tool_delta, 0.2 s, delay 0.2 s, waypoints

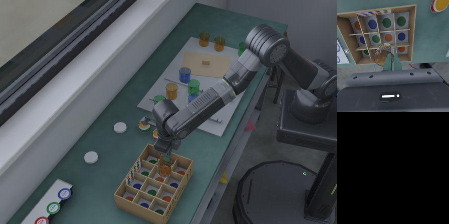R -17 1081 812, 0 100 0, 43 1 90, 5. Base. Camera 2066, -1 72 69, 100 1 0

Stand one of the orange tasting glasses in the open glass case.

R465446506499499499495 B500500500
